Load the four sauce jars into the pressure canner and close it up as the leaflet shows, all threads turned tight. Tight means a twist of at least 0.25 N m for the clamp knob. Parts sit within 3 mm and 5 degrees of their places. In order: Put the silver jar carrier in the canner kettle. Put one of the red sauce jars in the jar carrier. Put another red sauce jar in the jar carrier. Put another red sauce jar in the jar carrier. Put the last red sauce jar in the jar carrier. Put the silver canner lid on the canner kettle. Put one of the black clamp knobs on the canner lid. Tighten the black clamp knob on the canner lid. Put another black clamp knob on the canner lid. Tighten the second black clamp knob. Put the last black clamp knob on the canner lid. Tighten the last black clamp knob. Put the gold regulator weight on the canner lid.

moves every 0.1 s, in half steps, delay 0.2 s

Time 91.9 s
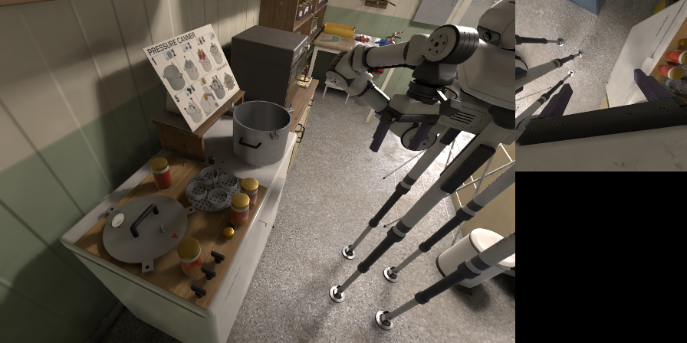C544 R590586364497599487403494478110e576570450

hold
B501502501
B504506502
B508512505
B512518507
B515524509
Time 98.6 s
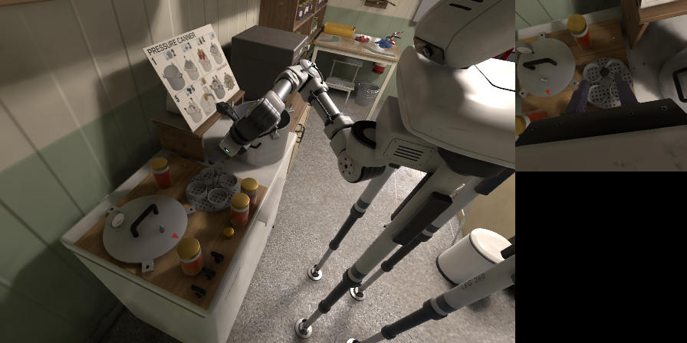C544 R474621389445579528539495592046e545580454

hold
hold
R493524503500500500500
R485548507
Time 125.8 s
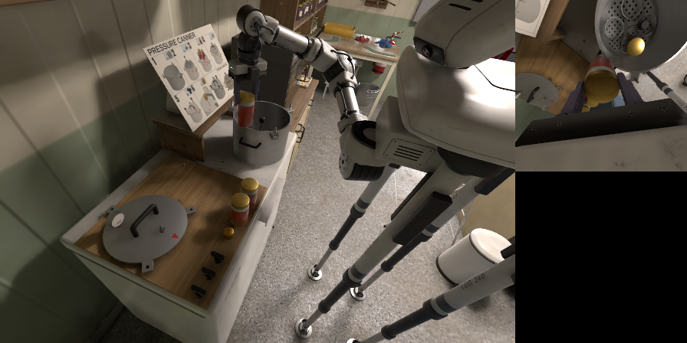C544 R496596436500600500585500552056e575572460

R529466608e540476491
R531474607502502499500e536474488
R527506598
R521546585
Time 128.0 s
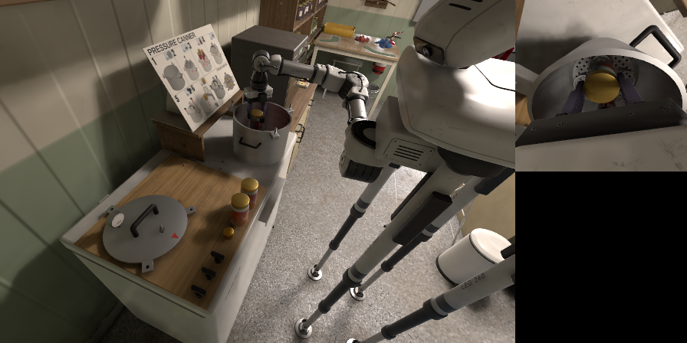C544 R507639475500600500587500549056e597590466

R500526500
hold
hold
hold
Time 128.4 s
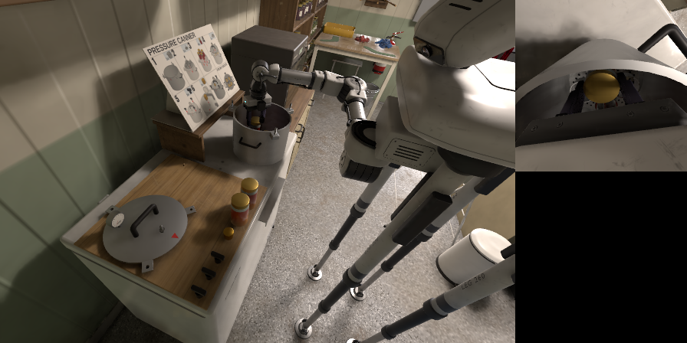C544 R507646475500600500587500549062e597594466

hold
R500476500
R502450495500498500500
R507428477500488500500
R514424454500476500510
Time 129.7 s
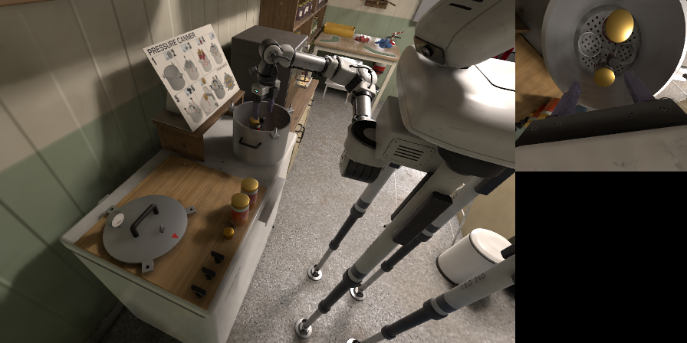C544 R513621451500600501561500579078e600583463

R488498402497464499500
R482506398497464499500
R479512395498464501500
R475516397500464500500
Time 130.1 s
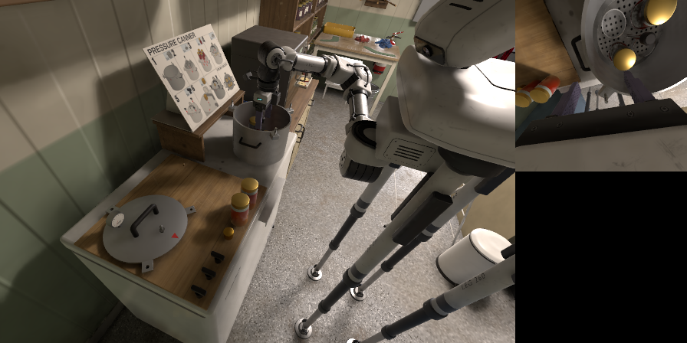C544 R512618432500600501538499593078e594581464

R475520397500462500500
R477522396498462501500
R477524396498464501500
R478524398500464500500
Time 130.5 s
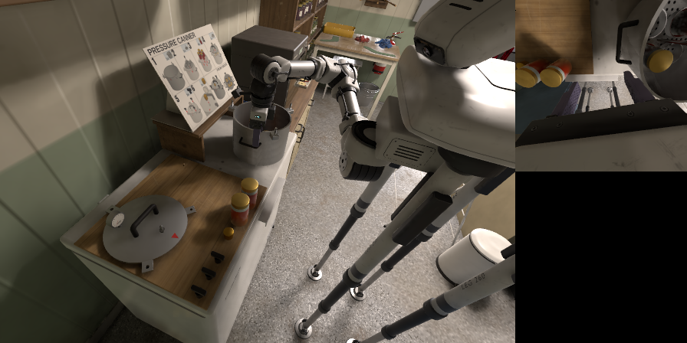C544 R507621411500600501512499599078e578579463

R479526400500464500500e400502473
R479526400498464501500
R480528402498464501500
R480528402500462500500
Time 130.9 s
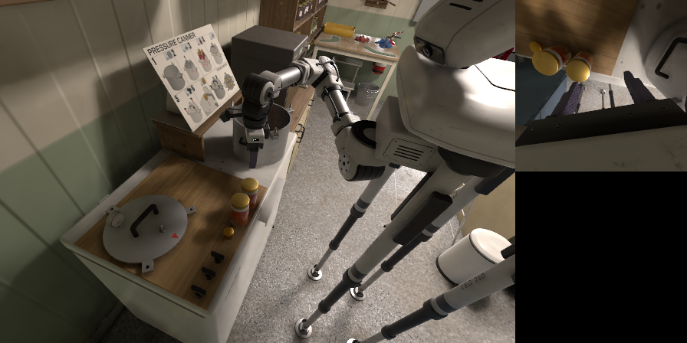C544 R502626390500600501486499599078e559578459

R480528402500462500500
R481528410498466501500
R490518443498478501500
R495506478
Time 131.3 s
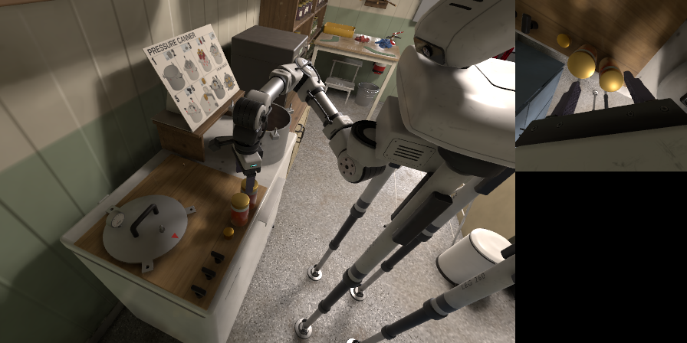C544 R498632369500600501460499592078e538578449

hold
hold
R502524499
R503548497
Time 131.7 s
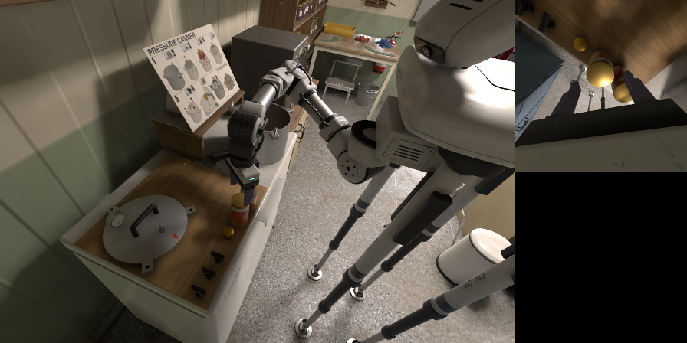C544 R496635362500600500451500587078e532578445

R502560499
R502556499
R500534500
R500512500
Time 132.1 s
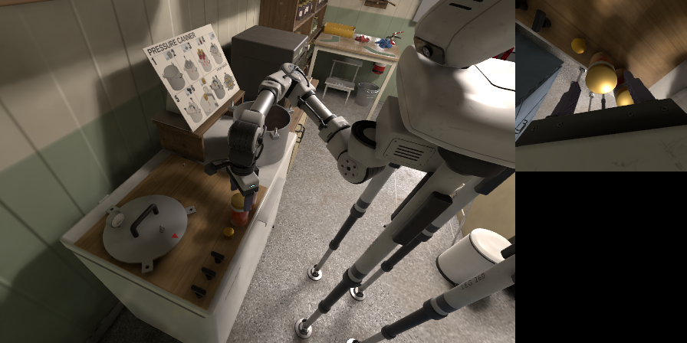C544 R497642361500600500451500587078e530581445

hold
R500500500500500500460
R500500500500500500460
R500500500500500500460
hold
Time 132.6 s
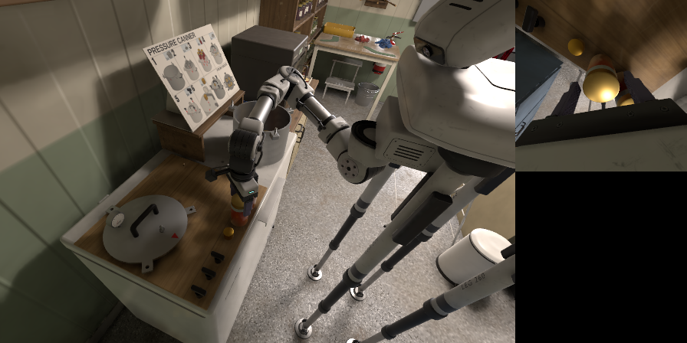C544 R497647361500600500451500587078e530583445

R500500500500500500460
R500500500500500500460
R500500500500500500490
R500500500500500500490
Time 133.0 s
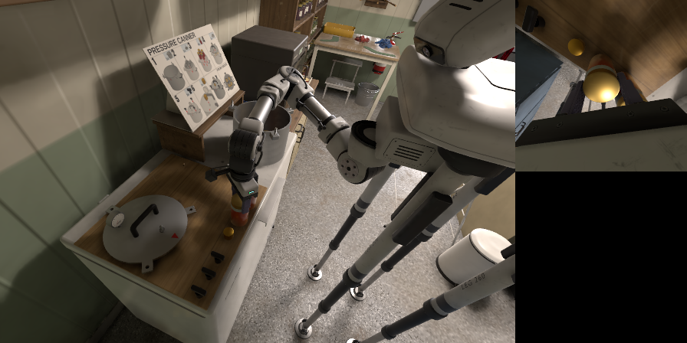C544 R497647361500600500451500587056e530583445

R500500500500500500490
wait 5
R500478500
R500452500
R500418500
R502392499e512462492
R503380501
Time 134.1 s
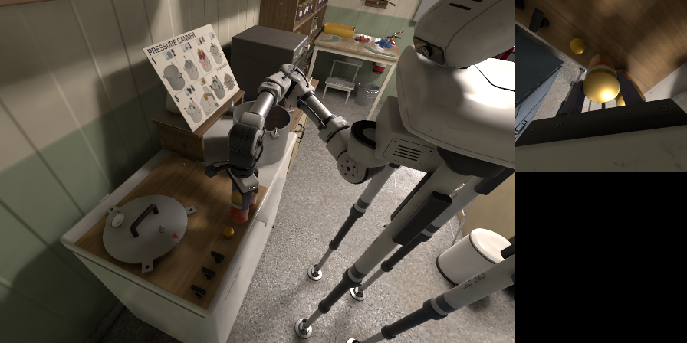C544 R497641361500600500451500587056e530581445

R505380506
R512384517
R518390529
R529408550
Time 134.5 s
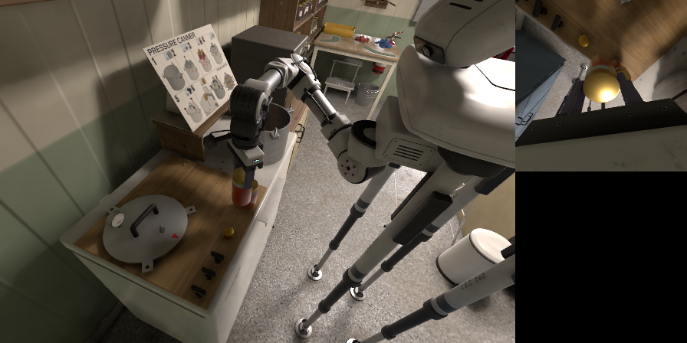C544 R497617362500600500451500587056e534573444

R541432571
R552460591
R558482599
R558490603e601534558
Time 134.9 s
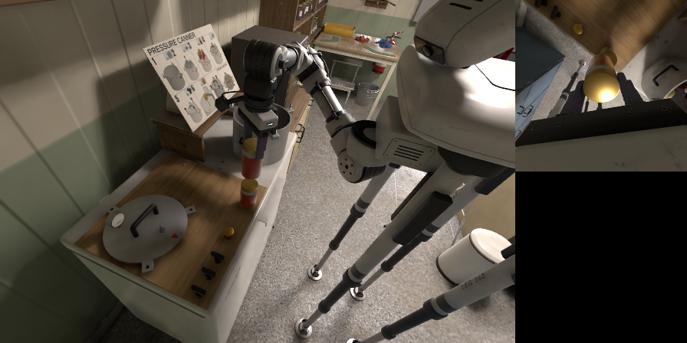C544 R504600374500600500451500587056e544568448

R558490603e630508544
R560486602e641496530
R559482601e648492516
R557480602e644492503
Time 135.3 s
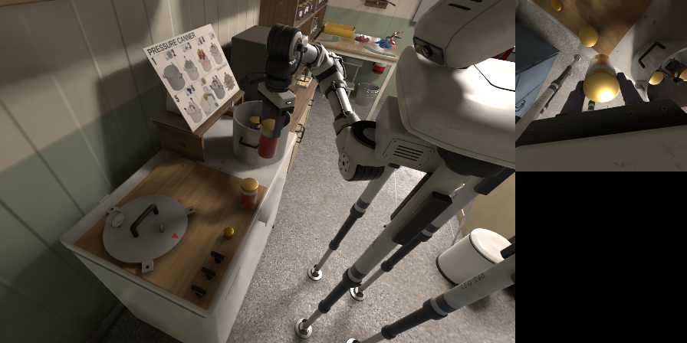C544 R516597395500600500451500587056e565573459

R557480602e636494491
R555480602e629492479
R552482604e616496474
R543484610e599496471
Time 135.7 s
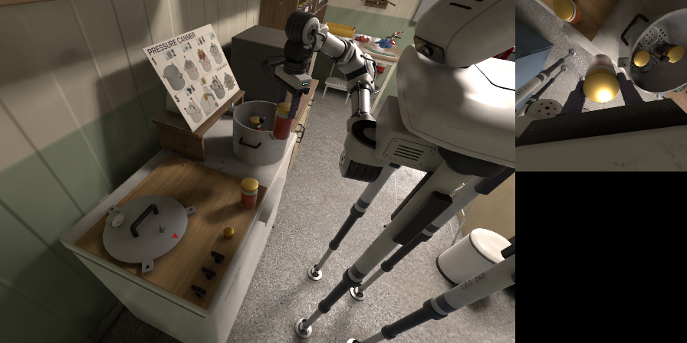C544 R529594416500600500451500587056e595572460

R533488612e575498472
R517498615e548498480
R499508615e521502493
R474526608e494504505
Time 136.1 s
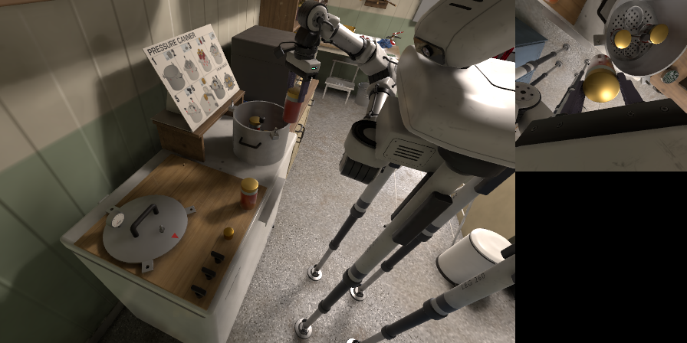C544 R537591438500600500451500587056e616572454

R456542597e480502509
R452566579e474512516
R458584563e479532522
R470602545e489548525
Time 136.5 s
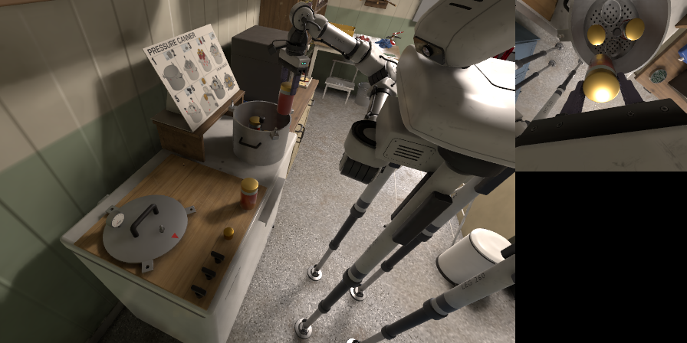C544 R532597459500600499451500587056e616573454

R480612529e498552521
R489616514
R495610504
R497570499
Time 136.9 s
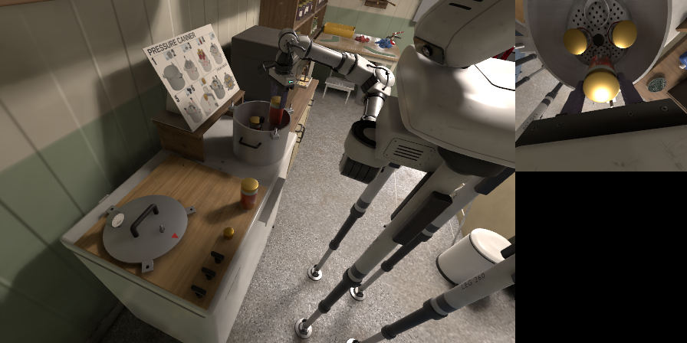C544 R527619467500600500451500587056e614581459

R499526498
hold
hold
R500524500
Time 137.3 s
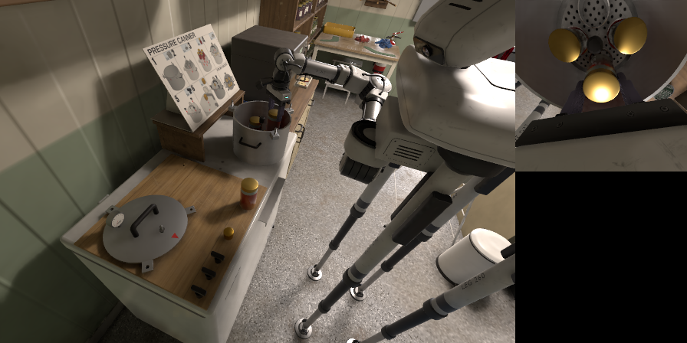C544 R527631467500600500451500587056e616588460

R500548500
R500554500
R500544500
R500540500
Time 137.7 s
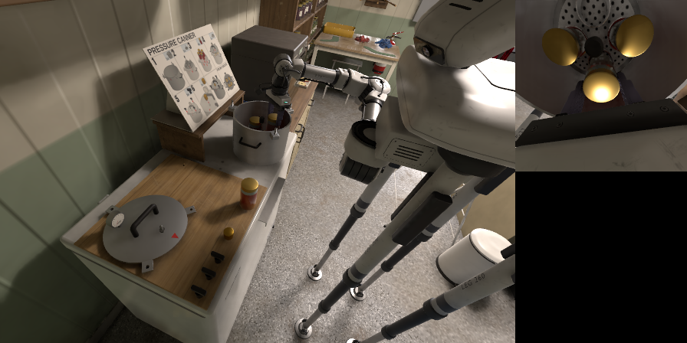C544 R527638467500600500451500587056e616591461

R500540500500500500512
R500526500
hold
hold
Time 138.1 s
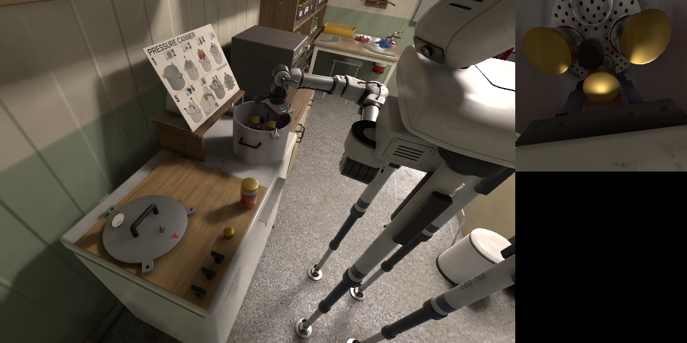C544 R527646467500600500451500587056e617595461

hold
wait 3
R499476498
R499448498
R498418496
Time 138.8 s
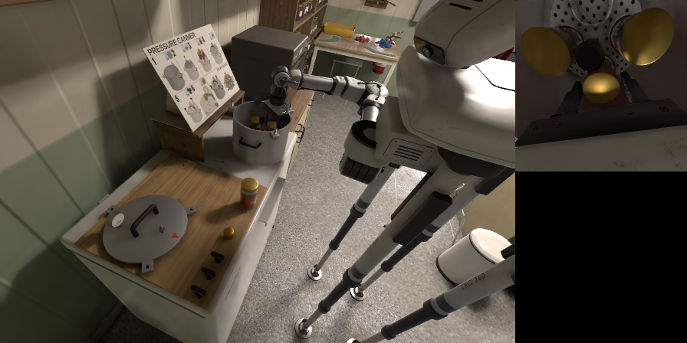C544 R527647467500600500451500587068e617596462

R498404490
R493402470500502500500
R488410449500502500510
R481428425499502498500
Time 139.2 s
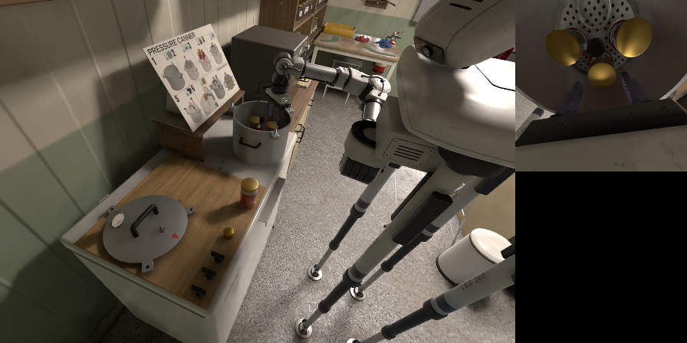C544 R526632467500600500451500587068e615588460

R479448411499504498500
R477468401
R475480397500504500500
R474488393500504500500e451482504
